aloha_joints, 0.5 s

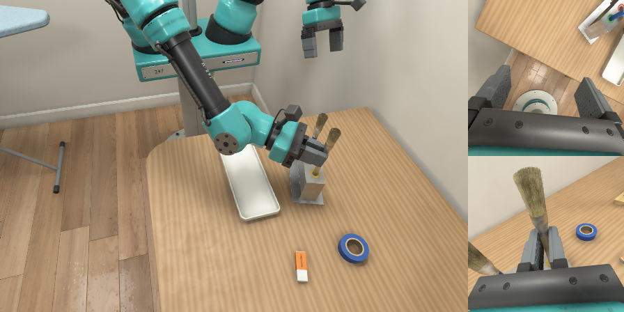R joints -10 61 81 124 41 19, 763 119 930, 64 76 -13, 77 -64 0, 12. L joints 3 11 129 101 -19 80, 465 277 989, 54 7 -84, 26 -96 9, 94. Camera 1055 -198 1390, -58 23 -78, 31 95 5
[0.051, 0.191, 2.258, 1.765, -0.335, 1.399, 1.00, -0.183, 1.068, 1.420, 2.165, 0.713, 0.331, 0.12]

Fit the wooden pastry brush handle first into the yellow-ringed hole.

[0.052, 0.191, 2.257, 1.765, -0.335, 1.399, 1.00, -0.164, 1.124, 1.408, 2.183, 0.748, 0.286, 0.00]
